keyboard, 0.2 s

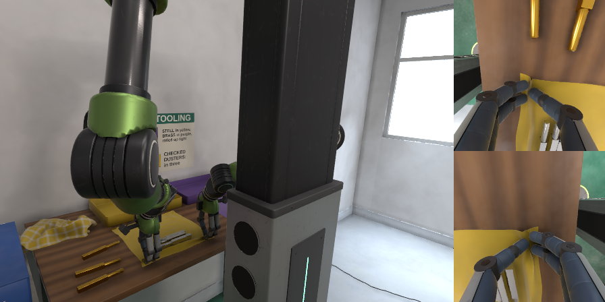R -51 487 876, -1 100 0, 67 1 -75, 1, tips 0 -9 146, 12 9 147, -12 9 147. L -219 487 729, 0 100 0, -67 0 74, 0, tips 0 8 146, 12 -10 147, -12 -9 147. Base. Camera 1344, 1 21 98, 100 -4 0

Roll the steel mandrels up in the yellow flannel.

R> a1 x1 thumb 0 3 0 index 0 -3 0 middle 0 -3 0 L> a1 f1 w1 thumb 0 -3 0 index 0 3 0 middle 0 3 0
